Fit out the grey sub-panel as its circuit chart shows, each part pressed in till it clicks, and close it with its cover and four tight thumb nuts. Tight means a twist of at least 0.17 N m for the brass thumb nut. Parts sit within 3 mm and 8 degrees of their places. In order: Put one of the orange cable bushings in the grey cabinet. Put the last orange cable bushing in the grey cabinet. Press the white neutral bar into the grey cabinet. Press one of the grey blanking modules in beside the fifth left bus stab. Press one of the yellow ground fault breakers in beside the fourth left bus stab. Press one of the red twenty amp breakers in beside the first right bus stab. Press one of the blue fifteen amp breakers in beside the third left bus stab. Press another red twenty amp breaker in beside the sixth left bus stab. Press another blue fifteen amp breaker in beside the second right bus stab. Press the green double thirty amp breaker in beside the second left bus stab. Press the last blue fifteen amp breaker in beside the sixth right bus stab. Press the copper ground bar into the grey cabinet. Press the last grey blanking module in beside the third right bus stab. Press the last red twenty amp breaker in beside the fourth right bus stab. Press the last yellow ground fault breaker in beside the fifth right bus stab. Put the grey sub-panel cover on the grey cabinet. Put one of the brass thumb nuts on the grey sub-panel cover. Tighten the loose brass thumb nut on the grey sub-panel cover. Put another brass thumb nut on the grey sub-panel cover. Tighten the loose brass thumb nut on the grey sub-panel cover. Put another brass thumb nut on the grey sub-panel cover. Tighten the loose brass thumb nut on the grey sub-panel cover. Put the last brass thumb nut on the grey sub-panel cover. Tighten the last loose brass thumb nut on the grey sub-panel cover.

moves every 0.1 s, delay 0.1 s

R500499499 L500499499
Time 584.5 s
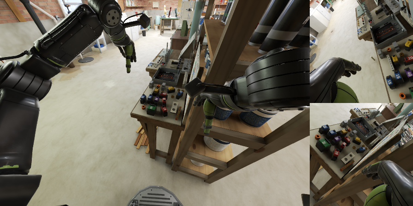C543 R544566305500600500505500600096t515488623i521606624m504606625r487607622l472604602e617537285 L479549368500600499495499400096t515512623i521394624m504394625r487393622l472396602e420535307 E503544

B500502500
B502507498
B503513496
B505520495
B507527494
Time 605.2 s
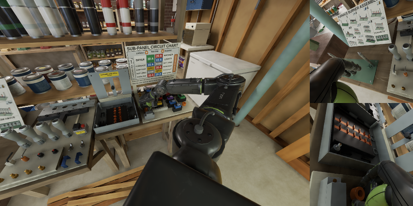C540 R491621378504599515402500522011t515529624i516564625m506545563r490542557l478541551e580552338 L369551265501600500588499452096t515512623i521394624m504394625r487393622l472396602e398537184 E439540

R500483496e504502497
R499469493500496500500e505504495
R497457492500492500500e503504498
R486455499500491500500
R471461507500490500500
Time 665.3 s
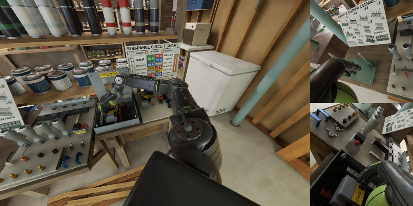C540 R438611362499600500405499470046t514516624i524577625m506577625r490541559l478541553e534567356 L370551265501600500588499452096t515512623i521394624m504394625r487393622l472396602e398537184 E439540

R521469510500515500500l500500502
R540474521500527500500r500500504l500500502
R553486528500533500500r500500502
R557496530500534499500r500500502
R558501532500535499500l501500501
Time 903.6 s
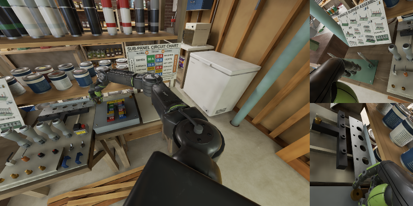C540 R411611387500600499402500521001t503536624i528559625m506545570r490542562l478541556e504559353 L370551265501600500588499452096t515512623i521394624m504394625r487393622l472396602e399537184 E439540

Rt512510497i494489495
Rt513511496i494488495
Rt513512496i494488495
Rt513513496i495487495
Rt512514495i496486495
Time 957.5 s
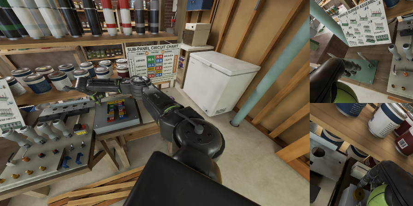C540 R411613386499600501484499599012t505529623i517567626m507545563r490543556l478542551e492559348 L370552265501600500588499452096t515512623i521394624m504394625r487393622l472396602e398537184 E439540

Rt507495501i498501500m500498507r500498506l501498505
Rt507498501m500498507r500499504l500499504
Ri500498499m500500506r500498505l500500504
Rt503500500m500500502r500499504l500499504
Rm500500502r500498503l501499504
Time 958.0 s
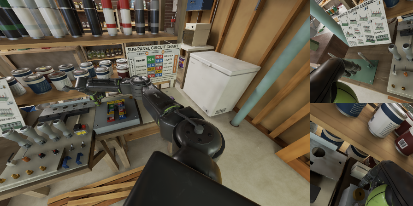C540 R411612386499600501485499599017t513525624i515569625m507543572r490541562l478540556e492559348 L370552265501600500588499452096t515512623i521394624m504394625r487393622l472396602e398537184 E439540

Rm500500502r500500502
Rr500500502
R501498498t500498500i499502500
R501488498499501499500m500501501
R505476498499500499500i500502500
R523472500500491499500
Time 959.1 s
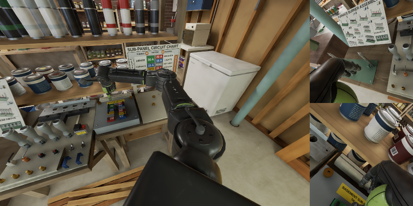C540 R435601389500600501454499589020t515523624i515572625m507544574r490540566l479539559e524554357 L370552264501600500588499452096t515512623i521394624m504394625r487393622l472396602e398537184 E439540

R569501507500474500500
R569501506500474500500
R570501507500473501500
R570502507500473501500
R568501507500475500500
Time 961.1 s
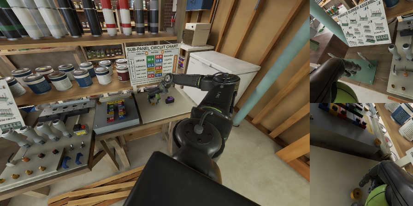C540 R504623396500600500402500520019t515524624i515571625m507544574r490540566l479539559e577553341 L369552265501600500588499452096t515512623i521394624m504394625r487393622l472396602e398538184 E439540

Rt500504499i500497499m499500499r500500499
Rt501508497i501493497m500500497r500500497l500500498
Rt502513496i502488496
Ri502489497m500500497r500500497l501500497
Rt501512497i502489497m500500497r500500497
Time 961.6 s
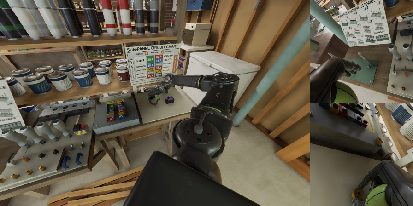C540 R504624396500600500402500520009t515530624i515565625m507544572r490540564l479539558e577553341 L369552265501600500588499452096t515512623i521394624m504394625r487393622l472396602e398538184 E439540

Rm500500497r500500497l501501498
Ri501488497m500500497r500500497l500500498
Rm500500497r500500497l500500498
hold
Rt502512497m500500497r500501497l500501498
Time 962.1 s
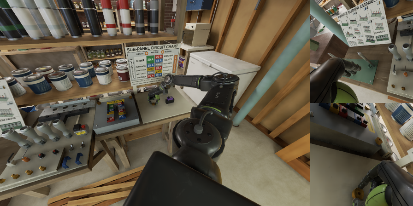C540 R504624396500600500402500520009t515530624i515564625m507544567r490540560l479539554e577553341 L369552265501600500588499452096t515512623i521394624m504394625r487393622l472396602e398538184 E439540

hold
hold
Rm500501498r499501499l500501499
hold
hold
R500487498r500502499l500501499
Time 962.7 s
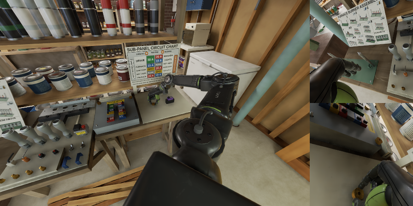C540 R504624396500600500402500520009t515530624i515564625m507545563r490542557l478541552e577553341 L369552265501600500588499452096t515512623i521394624m504394625r487393622l472396602e398538184 E439540

R500474498
R501461498
R500453496500497500500
R493455485500484500500
R483463472500470500500
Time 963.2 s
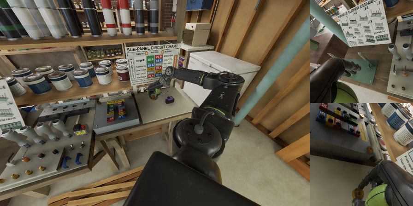C540 R504609396500600500402500519009t515530624i515564625m507545563r490543556l478542551e579552339 L369552265501600500588499452096t515512623i521394624m504394625r487393622l472396602e398538184 E439540

R473478460500464500500
R467490451500462500500
R466497447500462500500
R466500447500462500500
R468506450500463500500
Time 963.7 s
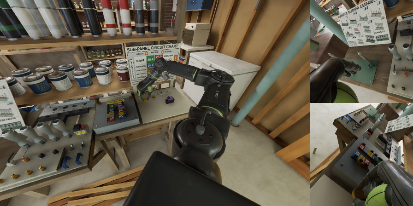C540 R488598372500600500413500450009t515530624i515564625m507545563r490543556l478542551e568552347 L369552265501600500588499452096t515512623i521394624m504394625r487393622l472396602e398538184 E439540

R471511455500466500500
R482516471500475500500
R493517487500484500500
R499510497499492501500
R500503498
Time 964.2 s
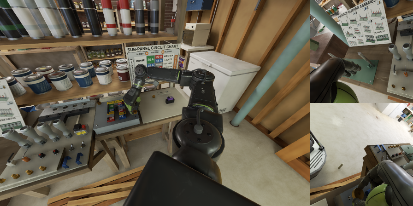C540 R478606356500600500447500415009t515530624i515564625m507545563r490543556l478542551e557554352 L369552265501600500588499452096t515512623i521394624m504394625r487393622l472396602e398537184 E439540

R501499499
hold
hold
hold
R499504500501500499500
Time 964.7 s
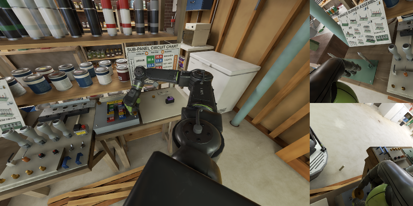C540 R477606356500600499447499415009t515530624i515564625m507545563r490543556l478542551e557554352 L369552265501600500588499452096t515512623i521394624m504394625r487393622l472396602e398537184 E439540

R498509500
R499508499501500499500
R500505499
R500504498
R500504498
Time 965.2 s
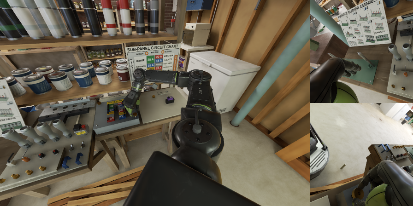C540 R477610357501600501447501415009t515530624i515564625m507545563r490543556l478542551e556555353 L369552265501600500588499452096t515512623i521394624m504394625r487393622l472396602e398537184 E439540

R501504499
R501504499
R500503499
hold
R499501499
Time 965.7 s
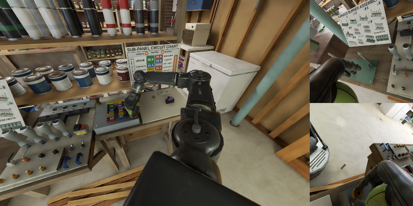C540 R477612357501600501447501415009t516530624i515564625m507545563r490543556l478542551e555555353 L369552265501600500588499452096t515512623i521394624m504394625r487393622l472396602e398538184 E439540

hold
Rt500513496i502489497
hold
R500500499500502500500
R500499499500511500500
R500499499500521500500
R500499499500532500500
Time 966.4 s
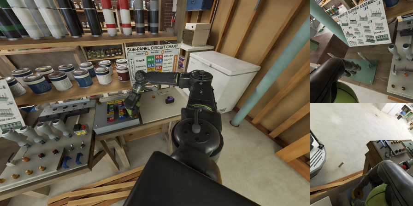C540 R477612357501600500438501421009t515530624i516563625m507545563r490543556l478542551e557555352 L369552265501600500588499452096t515512623i521394624m504394625r487393622l472396602e398538184 E439540

R500499500500541500500
R501499500500545500500e530496485
R501500500500544500500
R500500500500536500500
R500499501500527500500e510500493 Le500499499
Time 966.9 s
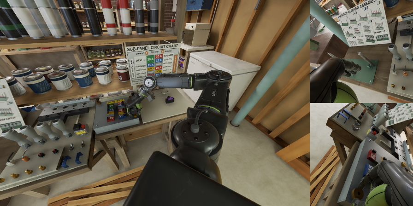C540 R477611357501600500401501485009t515530624i516564625m507545563r490543556l478542551e571551346 L369551265501600500588499452096t515512623i521394624m504394625r487393622l472396602e398537185 E439540

R500499501500515500500
hold
hold
hold
R500499499500500500500
hold
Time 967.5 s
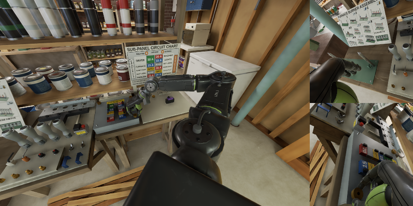C540 R477611357501600499400501503010t515529624i516563625m507545563r490543556l478542551e574552344 L369552265501600500588499452096t515512623i521394624m504394625r487393622l472396602e398537184 E439540

hold
hold
Rt501508498i501494498
Rt500501500i500499500
Rt500498500i500502500
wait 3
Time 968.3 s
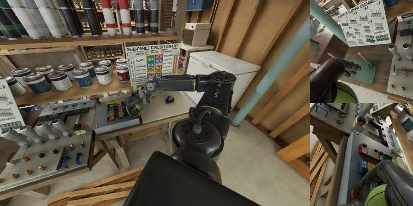C540 R477611357500600499400500503013t515527624i516565625m507545563r490543556l478542551e574552343 L369552265501600500588499452096t515512623i521394624m504394625r487393622l472396602e398537184 E439540

hold
R502499496
R502499496501500501500
hold
R501499498
Ri500499500
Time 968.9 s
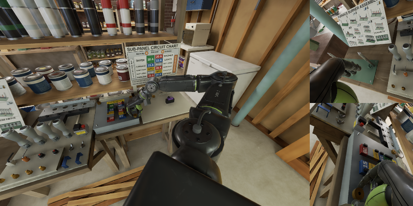C540 R477611356500600500400500503013t515527624i516566625m507545563r490543556l478542551e575551343 L369552265501600500588499452096t515512623i521394624m504394625r487393622l472396602e398537184 E439540

hold
Rt500504500i499502500m499499511r500497510l501497509
hold
Rr500498508
Rt501500500i500499500m500500503
Rt501504499i501494499m501500500r500500499l500500499
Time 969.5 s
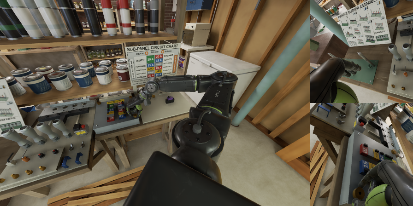C540 R477612356500600500400500503011t515530624i515568625m506543573r490540565l479539559e575551343 L369552265501600500588499452096t515512623i521394624m504394625r487393622l472396602e398537184 E439540

Rt501509497i501489497m500500497r500500497l501500497
Rt501513497i501487497
Rt501512497m500500497r500500497l501501497
Rm500500497r500500497
Rt501513496i502489497m500500497l500500498
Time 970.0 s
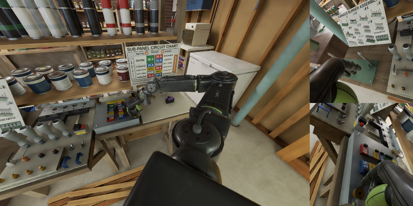C540 R477612356500600500400500503008t515531624i515565625m506543570r490540562l479540556e575551343 L369552265501600500588499452096t515512623i521394624m504394625r487393622l472396602e398537184 E439540

Rm500500497r500500497l500500498
Rm500500497l500500498
hold
Rm500500497r500501498l500501498
hold
hold
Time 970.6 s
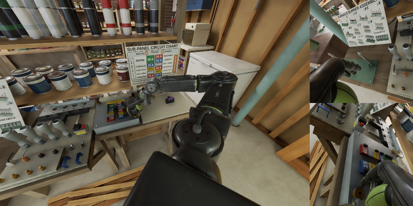C540 R477612356500600500400500503008t515531624i516565625m506544565r490540558l479540553e575551343 L369552265501600500588499452096t515512623i521394624m504394625r487393622l472396602e398537184 E439540

Rm500501499r500501499l500501499
hold
hold
Rr499501499
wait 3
Rt501510497i501490497m500500501r500500501l500500501
Rt500497500i500503500m500500502r500499502
Rt499495500i501505500m500500503r500499502l500499502
Rt495497500i506504500r500499502l501499502
Rt489501500i511499500m500500502r500500502
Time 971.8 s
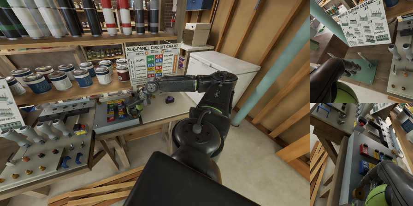C540 R477612356500600500400500503014t515528624i516568625m506544565r490541558l478541553e575551343 L369552265501600500588499452096t515512623i521394624m504394625r487393622l472396602e398537184 E439540

Rt486506500i513494500m500500502r500500502l501500502
Rt489508500i509492500
Rt498509499i503492499m500500502r500500501
Rt507512499i496489498r500500501
Rt512514498i493486496l500500501
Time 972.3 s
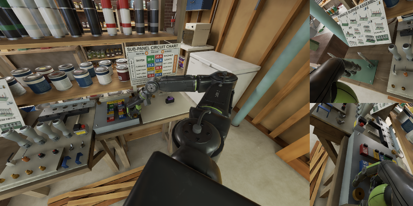C540 R477612356500600500400500503003t500535624i530561625m506544568r490541560l479541555e575551343 L369552265501600500588499452096t515512623i521394624m504394625r487393622l472396602e398537184 E439540

Rt513510499i494490497
Ri494490496r500500501
Rt513510498m500500501
Rt513511496i494490495
Rt513513495i494489495
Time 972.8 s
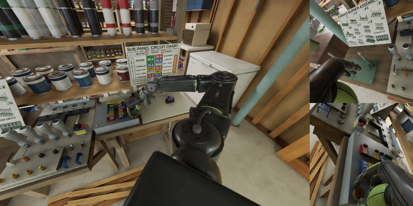C540 R477611356500600500400500503003t504534625i527559625m506544569r490541562l478541556e575551343 L369552265501600500588499452096t515512623i521394624m504394625r487393622l472396602e398537184 E439540

Rt513514495i494489495
Rt512515495i494487495
Rt511517494
hold
Rt502500499i498501500
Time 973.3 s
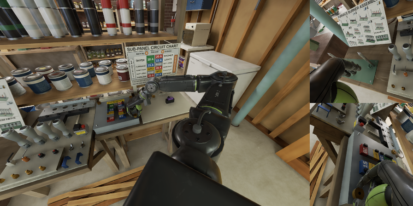C540 R477612356500600500400500503009t514531625i517564625m506544570r490541562l478541556e575551343 L369552265501600500588499452096t515512623i521394624m504394625r487393622l472396602e398537184 E439540

Rt501497499i499504500
Rt501496500i499505500
Rt497498500i502503500
Rt490500500i508500500
Rt485505500i513496500
